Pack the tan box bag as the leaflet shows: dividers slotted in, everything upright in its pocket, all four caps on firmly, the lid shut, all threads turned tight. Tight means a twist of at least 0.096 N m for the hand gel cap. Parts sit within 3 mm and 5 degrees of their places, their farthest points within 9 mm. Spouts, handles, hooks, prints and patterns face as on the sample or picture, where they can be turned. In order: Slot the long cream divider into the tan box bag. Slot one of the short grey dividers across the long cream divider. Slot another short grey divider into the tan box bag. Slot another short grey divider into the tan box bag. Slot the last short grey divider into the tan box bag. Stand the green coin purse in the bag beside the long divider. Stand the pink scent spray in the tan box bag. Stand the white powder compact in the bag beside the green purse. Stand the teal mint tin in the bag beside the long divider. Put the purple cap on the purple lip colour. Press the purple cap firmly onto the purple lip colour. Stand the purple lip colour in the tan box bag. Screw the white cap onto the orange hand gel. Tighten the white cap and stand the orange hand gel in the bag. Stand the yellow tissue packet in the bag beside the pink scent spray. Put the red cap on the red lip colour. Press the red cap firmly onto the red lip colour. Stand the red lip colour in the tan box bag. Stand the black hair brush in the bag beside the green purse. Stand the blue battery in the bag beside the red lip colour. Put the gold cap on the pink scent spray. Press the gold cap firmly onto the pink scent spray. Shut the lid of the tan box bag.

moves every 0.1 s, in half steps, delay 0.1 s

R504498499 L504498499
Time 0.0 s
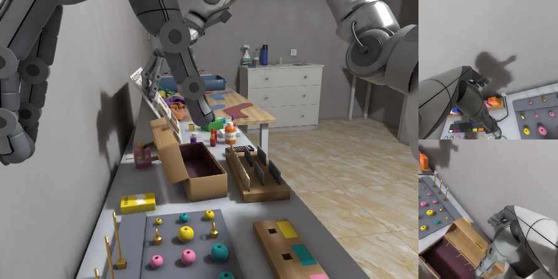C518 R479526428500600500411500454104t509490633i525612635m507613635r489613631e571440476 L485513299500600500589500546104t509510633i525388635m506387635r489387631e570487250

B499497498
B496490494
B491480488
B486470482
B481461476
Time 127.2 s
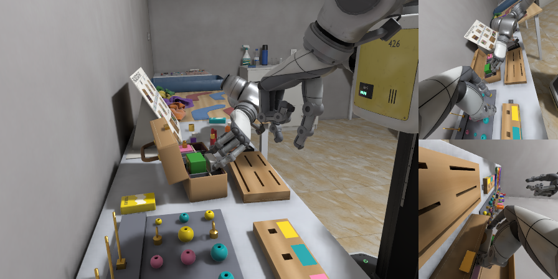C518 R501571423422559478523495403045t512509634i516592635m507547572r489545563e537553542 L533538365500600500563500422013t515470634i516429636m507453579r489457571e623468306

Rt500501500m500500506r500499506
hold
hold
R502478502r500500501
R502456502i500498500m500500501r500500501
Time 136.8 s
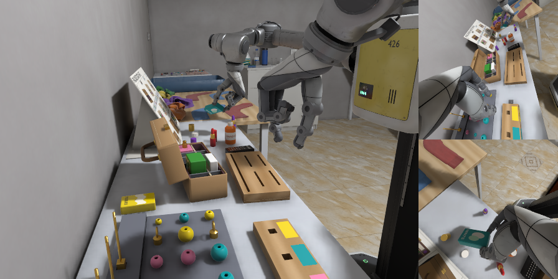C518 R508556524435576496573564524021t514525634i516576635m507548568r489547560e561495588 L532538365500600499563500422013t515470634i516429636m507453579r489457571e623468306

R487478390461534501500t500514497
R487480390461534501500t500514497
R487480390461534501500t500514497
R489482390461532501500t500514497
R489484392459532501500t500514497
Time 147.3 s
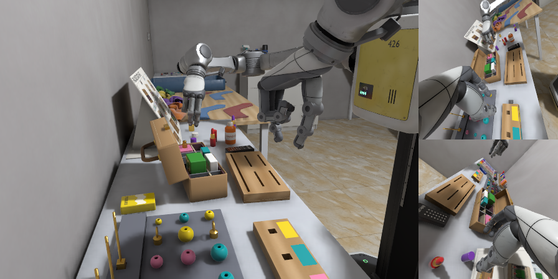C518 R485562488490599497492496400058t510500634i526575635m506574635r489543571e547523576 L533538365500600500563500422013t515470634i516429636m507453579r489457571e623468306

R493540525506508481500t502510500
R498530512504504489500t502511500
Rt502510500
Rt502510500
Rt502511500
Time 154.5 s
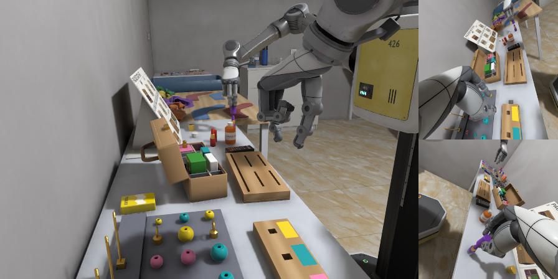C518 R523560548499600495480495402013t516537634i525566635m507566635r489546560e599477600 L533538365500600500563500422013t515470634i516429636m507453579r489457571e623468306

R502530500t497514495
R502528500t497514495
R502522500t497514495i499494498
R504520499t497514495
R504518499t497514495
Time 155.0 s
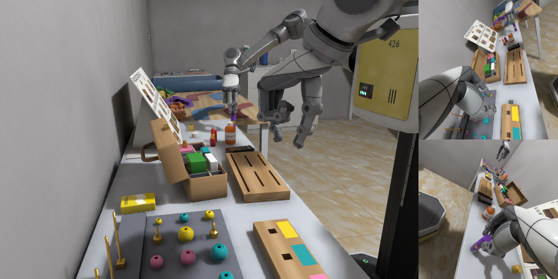C518 R523567548499600495480495402013t516537634i525566635m507566635r489546560e598484602 L532538365500600499563500422013t515470634i516429636m507453579r489457571e623468306

R502516498t497511497i500495499m500494498
R502510500t499504499i500498499m500498499
Rt500499500i499500500m500501500
Ri499501500
Ri500501500m500501500
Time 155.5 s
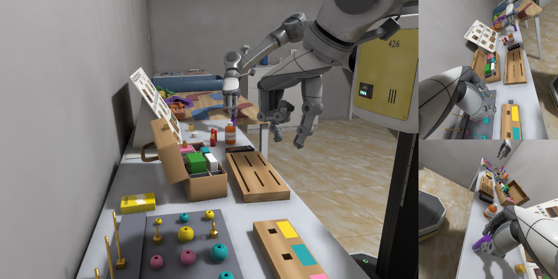C518 R523570548498600495480495402016t516535634i525566635m507567635r489546560e598486602 L533538365500600500563500422013t515470634i516429636m507453579r489457571e623468306

Rt500499500i500501500m500501500
Rt500497500i500503500m500503500
Ri500504500m500503500
Ri500502500m500503500r500499501
Rt500498500r500498505
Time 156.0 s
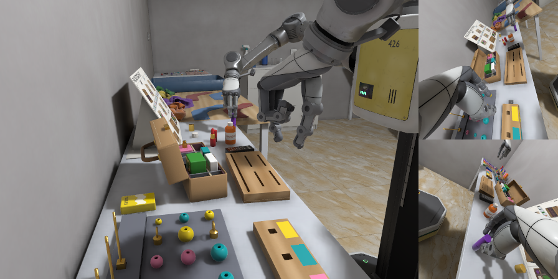C518 R523570548498600495480495402022t516532634i525570635m507571635r489546560e598486602 L532538365500600499563500422013t515470634i516429636m507453579r489457571e623468306

R502496498i500500501r500497507
R502488498504500499500i500501500r500498507
R502478498506500499500i500501500r500500506
R501474496506502499500
R503478496506500499500t500499500
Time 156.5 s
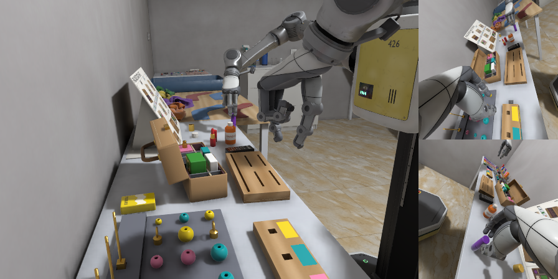C518 R523567547499600499480498402024t515531634i525571635m507571635r489544570e598484602 L532538365500600499563500422013t515470634i516429636m507453579r489457571e623468306

R503486496r500500501
hold
hold
Ri500499500m500498500
Rt501504500i500496500m500495500
Rm500495500
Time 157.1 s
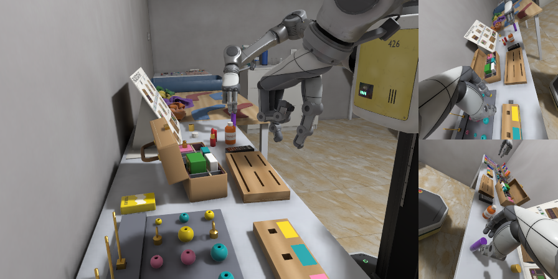C518 R523565547500600500480500402024t515530634i525571635m507570635r489544571e598483602 L532538365500600499563500422013t515470634i516429636m507453579r489457571e623468306

Ri500496500m500495500
Rt500503501i500496500m500495500
Ri500496500m500495500
Rt501503500i500496500m500495500
Rt501505500i500495500m500495500
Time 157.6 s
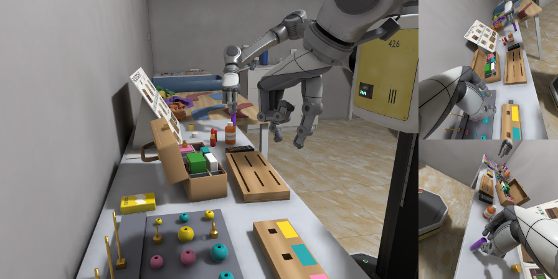C518 R523565547500600500480500402011t516535635i525564635m507562635r489544571e598484602 L532538365500600499563500422013t515470634i516429636m507453579r489457571e623468306

Rt501505500i500495500m500495500
Rt501505500i500495500m500495500
Rt501505500i500495500
Rt501505500i500496500
Ri500498500
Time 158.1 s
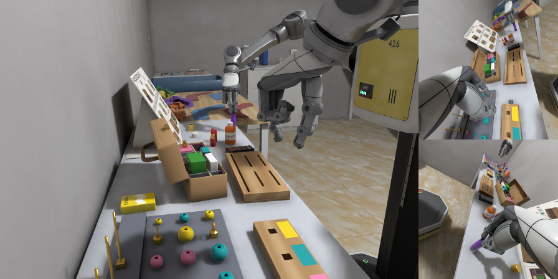C518 R523565547500600500480500402000t517543635i526557636m507555636r489544571e598484602 L532538365500600499563500422013t515470634i516429636m507453579r489457571e623468306

R502500500t500505498i499497499m499497498
R502504500t501509497i499494498m499495498r500500497
R502508500t501510496m499495497
R504512501t500503499i499497499m500499499r500500497
R504516501t501509497i498495498m500497498r500500497
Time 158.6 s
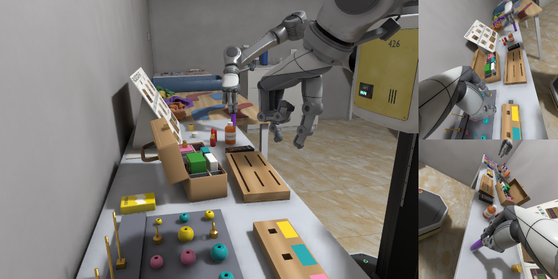C518 R522566547499600500480500402000t518545634i526555635m506553634r489544568e598485602 L533538365500600500563500422013t515470634i516429636m507453579r489457571e623468306

R502520502t501515494i498492497m500494497r500500497
R502526502t502517494i498492497r500500497
R502530502t502516494r500501497
R504532503t502516494r500501497
R504530503t502516494r500501497
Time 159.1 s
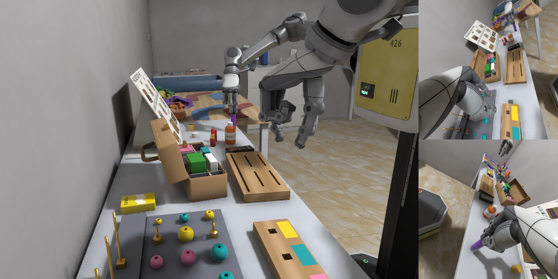C518 R523566547499600501480500402000t518545634i526554635m507552634r489544564e597486602 L533538365500600500563500422013t515470634i516429636m507453579r489457571e622468306

R504524503t502516494r500501498
R501514504t502516494r500501498
R501502504t502516494r500502499
R504492503t501516494r500501499
R504482501t500507496i499499498m500502499r500499502
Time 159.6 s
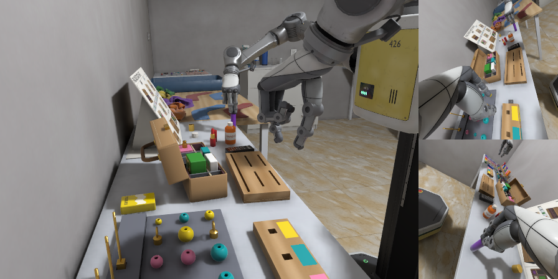C518 R522566547500600500480500402000t518546634i526554635m507552634r489547560e598485602 L532538365500600500563500422013t515470634i516429636m507453579r489457571e623468306

R504476499t498492499i500511500m501514501r500499506
R504478499500500500500t497482501i500517501m501516501r500497508
R502482500t497481502i500516501m500518502r500497508
R502488500i500511500m499511501r500499505
R502492500r500500503
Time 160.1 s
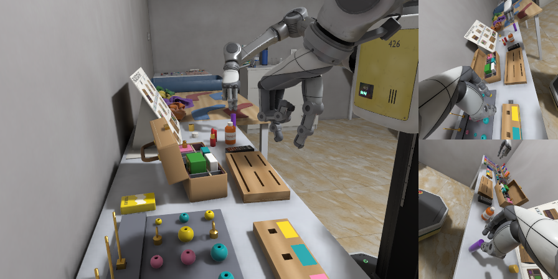C518 R522562547500600500480500402025t515530634i526571636m507571635r489543570e598481601 L533538365500600500563500422013t515470634i516429636m507453579r489457571e623468306

hold
hold
hold
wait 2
R501496496500502502500
R496490491497504504500
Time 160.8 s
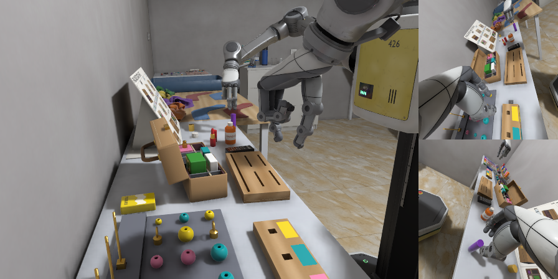C518 R522561547499600500480500402032t515527635i526575635m507574635r489543571e599480601 L532538365500600499563500422013t515470634i516429636m507453579r489457571e623468306

R487484483495506507500
R476476473490510510500
R466468463487514514500
R459458456485518518500
R454450453482522521500
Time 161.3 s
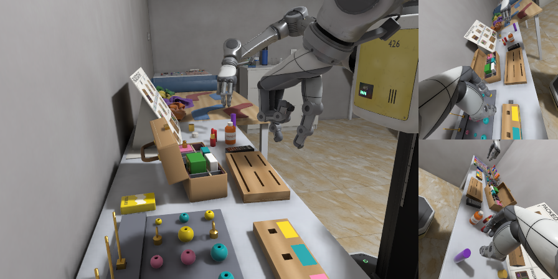C518 R514554539489599492470489405032t515527635i526575635m507574635r489543571e598480601 L532538365500600499563500422013t515470634i516429636m507453579r489457571e623468306

R448440452480526523500
R444432449477530524500
R442424451475534524500
R442418459472540521500
R445416468472544519500
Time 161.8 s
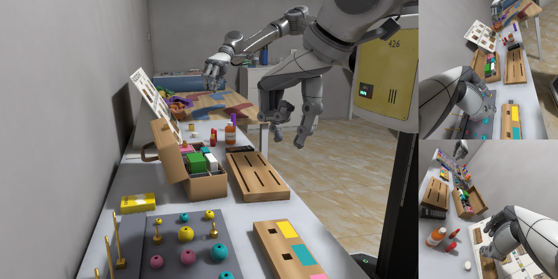C518 R498536526466592478450463422032t515527635i526575635m507574635r489543571e598478600 L532538365500600499563500422013t515470634i516429636m507453579r489457571e623468306

R449418477473548515500
R456422486473552513500
R466432498474556508500
R478446510477558502500
R489462525482558497500
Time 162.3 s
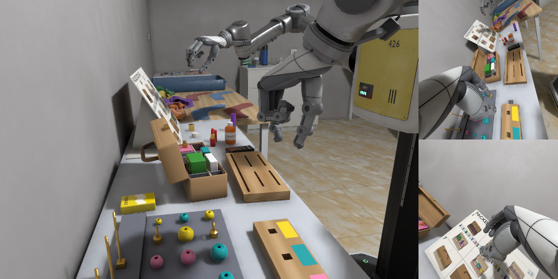C518 R486517524449583478425445463032t515527635i526575635m507574635r489543571e598477599 L532538365500600499563500422013t515470634i516429636m507453579r489457571e623468306

R491480551495556493500
R487502581516544489500e493528507
R486522597532528481500e490546512
R494538601538512472500e491552515
R507544587537500466500e490546510
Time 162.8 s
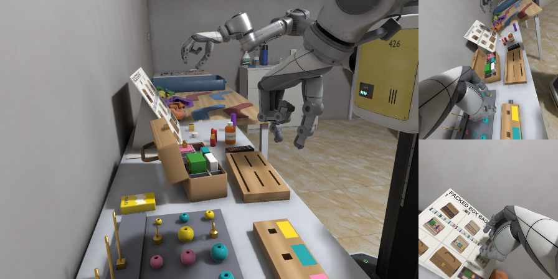C518 R483519544457590506411459483032t515527635i526575635m507574635r489543571e597483601 L532538365500600500563500422013t515470634i516429636m507453579r489457571e623468306

R521554573533492461500e492548511
R535556555528482458500e492544509
R547556541524472456500e493540507
R554552528518462455500e491538504
R559546513512454457500e493542505
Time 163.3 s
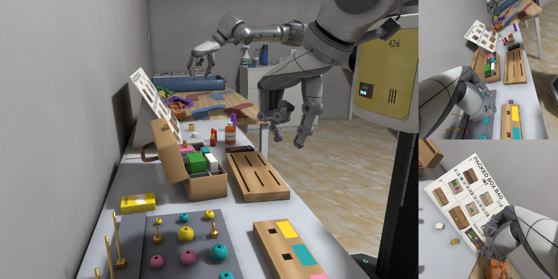C518 R491533557486596523407495463032t515527635i526575635m507574635r489543571e596493603 L532538365500600500563500422013t515470634i516429636m507453579r489457571e623468306

R561538501507446463500e491538503
R563532491500442467500e490534500
R560524484495440471500e490532500
R558516480490438476500e494532501
R555508479487440483500
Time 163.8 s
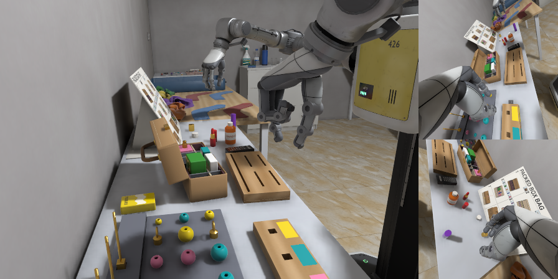C518 R508542555503598522444520419032t515527635i526575635m507574635r489543571e595505604 L532538365500600500563500422013t515470634i516429636m507453579r489457571e623468306

R551504479484442487500
R545498478483446491500
R540496479483450495500e492522499
R536494482482456497500e496512499
R529492485484464499500e496512499
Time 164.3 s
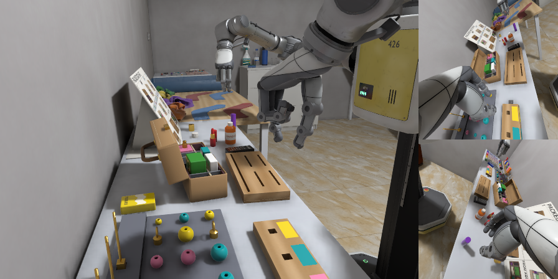C518 R519542550502600508489509401032t515527635i526575635m507574635r489543571e594511604 L532538365500600500563500422013t515470634i516429636m507453579r489457571e623468306

R525492488486472501500e494512497
R518496491490478500500e496510499
R513494494494486501500
R507496497496494499500
R504498499
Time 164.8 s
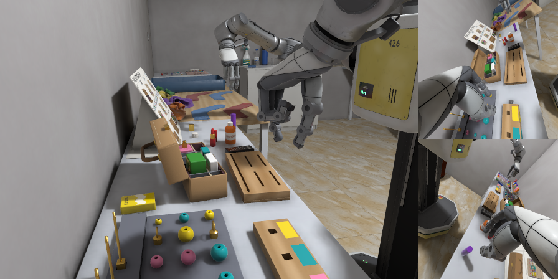C518 R522541547500600500506500400032t515527635i526575635m507574635r489543571e594514604 L532538365500600500563500422013t515470634i516429636m507453579r489457571e623468306

hold
hold
R504510499
R504524499
R504544499
R502560500
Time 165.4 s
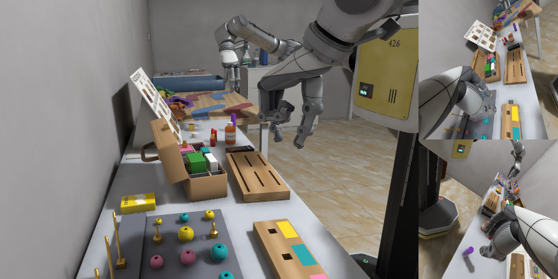C518 R523545547500600500506500400032t515527635i526575635m507574635r489543571e595516604 L533538365500600500563500422013t515470634i516429636m507453579r489457571e623468306

R502566498
R502558498
R502544498
R502532500
R502518500
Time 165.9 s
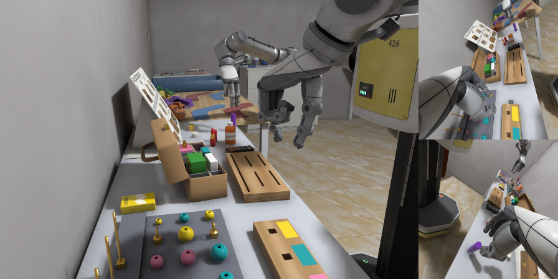C518 R523559547501600500506500400032t515527635i526575635m507574635r489543571e596523604 L532538365500600499563500422013t515470634i516429636m507453579r489457571e623468306

hold
hold
hold
R504516501502498502500
R504534503
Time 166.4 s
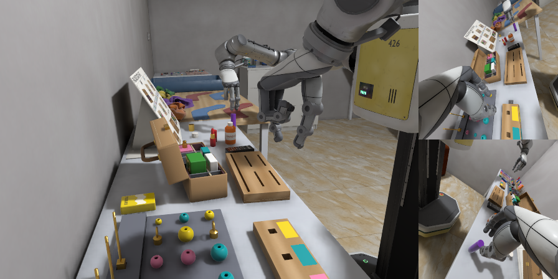C518 R523563547500600500506500400032t515527635i526575635m507574635r489543571e597525604 L533538365500600500563500422013t515470634i516429636m507453579r489457571e623468306

R504540503
R502534502
R502520500
hold
hold
